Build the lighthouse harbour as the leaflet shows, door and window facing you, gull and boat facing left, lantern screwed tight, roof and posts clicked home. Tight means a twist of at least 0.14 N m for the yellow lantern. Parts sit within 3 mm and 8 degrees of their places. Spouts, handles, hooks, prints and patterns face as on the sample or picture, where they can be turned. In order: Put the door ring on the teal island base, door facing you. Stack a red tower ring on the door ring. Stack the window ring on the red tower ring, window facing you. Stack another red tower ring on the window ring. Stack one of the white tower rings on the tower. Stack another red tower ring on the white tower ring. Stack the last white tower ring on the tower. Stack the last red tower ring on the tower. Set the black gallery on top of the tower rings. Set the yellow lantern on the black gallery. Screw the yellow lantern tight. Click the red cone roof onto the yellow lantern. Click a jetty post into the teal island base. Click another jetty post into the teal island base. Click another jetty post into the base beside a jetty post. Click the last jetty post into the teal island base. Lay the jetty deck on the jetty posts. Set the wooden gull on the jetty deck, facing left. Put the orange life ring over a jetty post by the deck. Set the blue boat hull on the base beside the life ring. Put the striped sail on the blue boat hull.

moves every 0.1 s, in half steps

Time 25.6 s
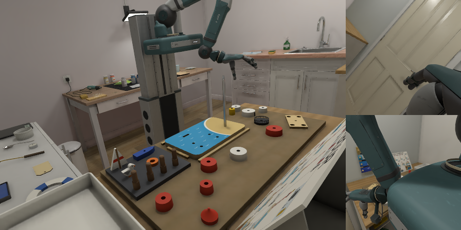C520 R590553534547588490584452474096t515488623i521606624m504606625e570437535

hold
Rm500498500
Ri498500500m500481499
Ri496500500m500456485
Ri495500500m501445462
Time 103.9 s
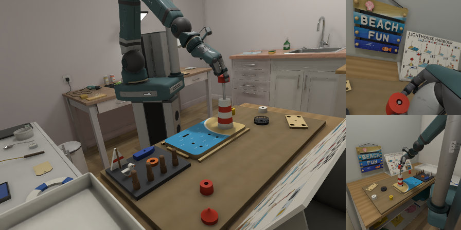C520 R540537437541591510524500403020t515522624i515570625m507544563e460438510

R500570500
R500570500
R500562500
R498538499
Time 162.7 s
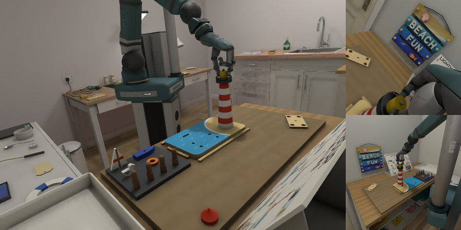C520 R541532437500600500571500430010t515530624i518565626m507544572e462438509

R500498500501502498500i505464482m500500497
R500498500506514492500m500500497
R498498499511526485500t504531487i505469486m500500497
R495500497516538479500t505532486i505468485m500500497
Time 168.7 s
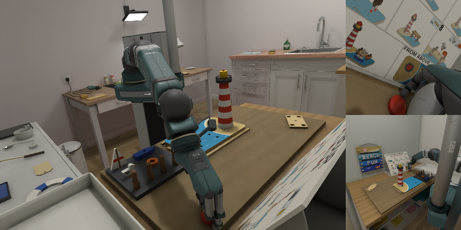C520 R509586335500600500529500404030t515516624i515578625m506544574e472509443

Rt500506500i500495500
hold
Rt500506500i500495500
Rt500505500i500495500
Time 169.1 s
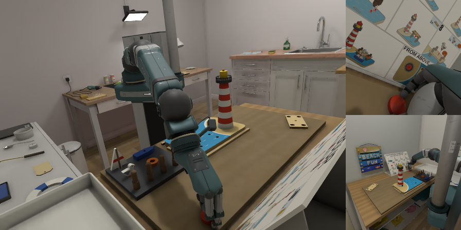C520 R509586335500600500529500404021t515522624i515573625m506544574e472509443

Rt500504500i500495500
Rt500499500i500499500
Rt500503499i500496499
Rt501508498i501493498m500500497
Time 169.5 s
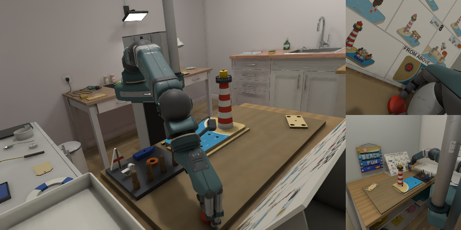C520 R509586335500600500529500404020t515523625i515571625m506544574e472509443

R500496500t501511498i501491498
R501476507m500500497
R505452518500498500500i501491498m500500497
R512440545500496500500m500500497
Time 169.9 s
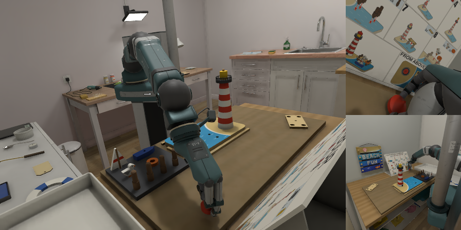C520 R509580338500600500530500404018t515524624i515570625m507544570e472503444

R517440572500494500500m500500497
R522440587500492500500m500500497
R523440590500492500500
R523440590502492501500m500500497
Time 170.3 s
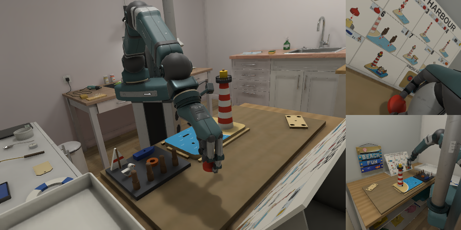C520 R514567356500600499535499406018t515524624i515570625m507544566e473478455

R523438590502492501500
R523438588502490501500
R525438589502490501500t500510498m500501498
R525440589502490501500
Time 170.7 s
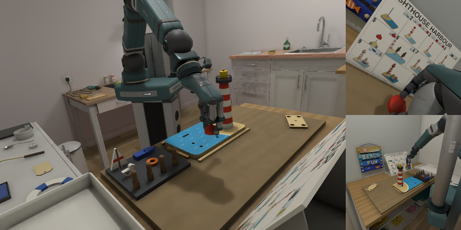C520 R519553375500600499541499409018t515524624i515570625m507545563e472460469

R525438589502490501500
R525438589502490501500
R525438589502490501500
R525438589502488501500
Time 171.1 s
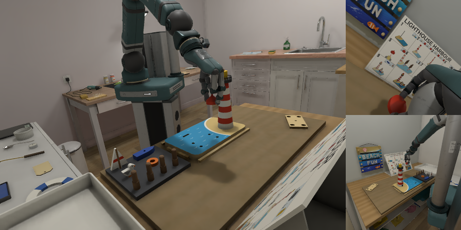C520 R523542392500600499548499412018t515524624i515570625m507545563e469448485

R525438589502488501500
R525440589502488501500
R527440590502486501500
R529440590502486501500
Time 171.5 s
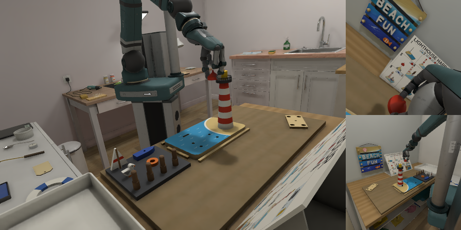C520 R528527413500600499557499418018t515524624i515570625m507545563e463441500

R531446591502484501500
R541466594502482501500
R550488591502480501500
R550510574502482501500
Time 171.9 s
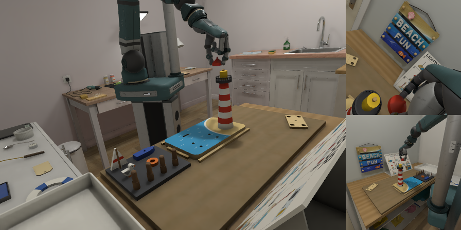C520 R536522432500600500568500427018t515524624i515570625m507545563e459437511

R544520553500486500500t502510498
R529516529
hold
hold
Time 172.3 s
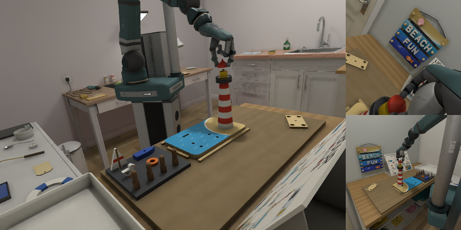C520 R541524437500600500571500430018t516524624i515570625m507545563e460437512

R501498503500500500500
R502500501502500501500
R502504501504500502500
R503508499505500504500
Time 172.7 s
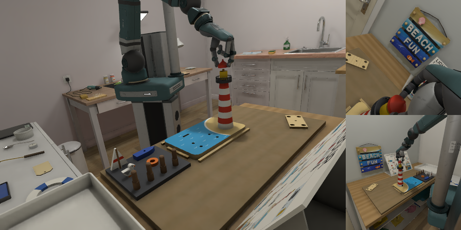C520 R541525437499600501571501430018t516524624i515570625m507545563e460438511

R503510499
R502510501502500501500
R500510500
R498508499t501508498i501493499
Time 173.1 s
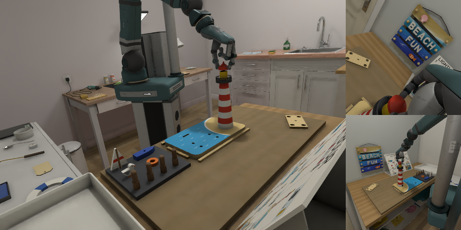C520 R541527437498600503571503430018t516524624i515570625m507545563e461438510

Rt500503500i500498500
R500502500t500499500i500501500
Rt500497500i500503500
hold
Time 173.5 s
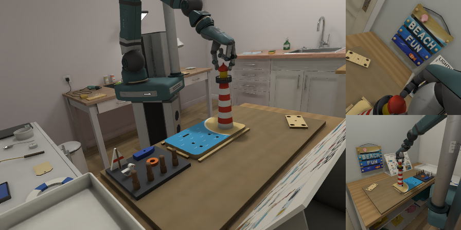C520 R541528437498600503571503430022t515522624i515573625m507545563e462438510

hold
Rt500498500i500499500m500499504
R499492502497500497500t500498500i500500501m500498507
R499484502495500496500t500505500i500495500m500499511
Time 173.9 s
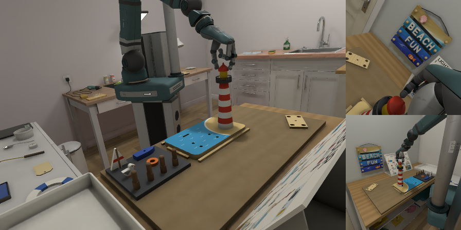C520 R541526437499600501571501430023t515520624i515573626m507543568e461438510

R497484501t500505500
R500490500498500499500t500505500i500494500
R500492500t500504500i500495500
R500492500t500504500i500495500
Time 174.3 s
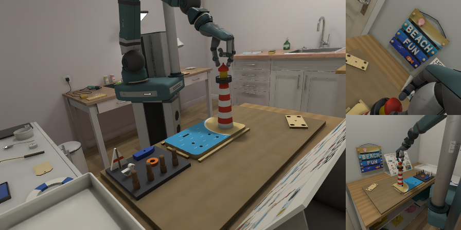C520 R541524437500600500571500430014t515526624i515567626m507543575e460437512

Rt500504500
Rt500502499i500497499m500500499
Rt500506498i501493498m500500498
Rt500501500i500499500m499500500
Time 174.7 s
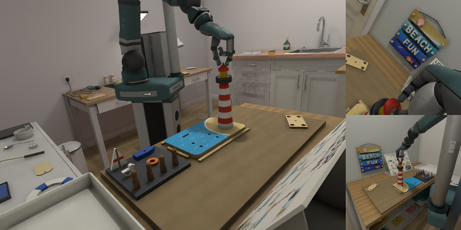C520 R541524437500600500571500430005t516532623i516560624m507544573e460437512

Rt500505499i501495499m500500499
R500506500t501512497i502488496m500500497
R500512500t499498501i499502501m500500501
R499516502i498507502
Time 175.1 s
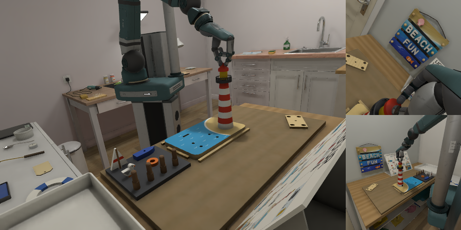C520 R541524437500600500571500430000t516537623i517556623m506543572e460437512

R497520501t499492502i498509502
R497522501t500494501i499507501
R497526501t500496501
R499528502t500496501i499504501
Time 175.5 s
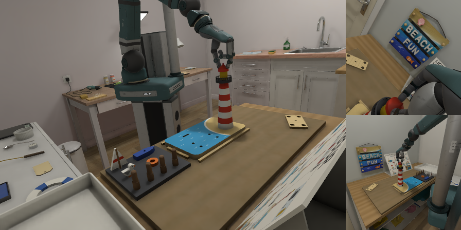C520 R541526437501600499571499430008t515531624i515564625m506544575e460438511

R500532500t500498501i500502501
R500534500t501504499i501494499m500500498
Rt501505499m500500497
Rm500500497
Rm500500498
R500528500t501504500i501496499
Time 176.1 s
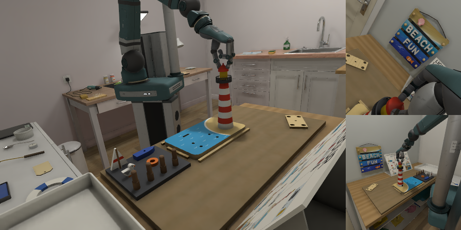C520 R541526437501600499571498430008t515531623i515564625m506544572e461438511

R500508500t500501500i500499500m500500501
R496488498t500499500i500501500
R488474488502504501500t500496500i500503500
R474470475500508500500t499500500i500499500
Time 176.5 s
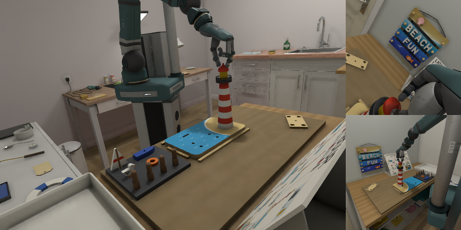C520 R540524436500600500570500429010t515530623i515565625m506544572e459438512

R456490453500514500500t500500501i500499500m500500501
R442516436500518500500t500500501i500499500
R437538431500520500500m500500501
R437550436500518500500m500500501
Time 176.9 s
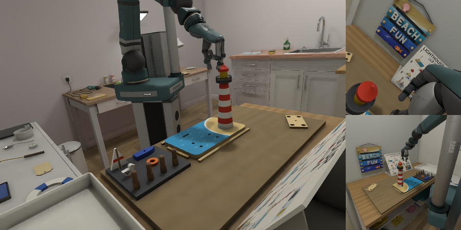C520 R529526424500600501561500421010t515529624i516565625m506544573e459438509

R438558438498518499500t500499500
R439562437498518499500
R437562436500518500500
R436560438499518502500
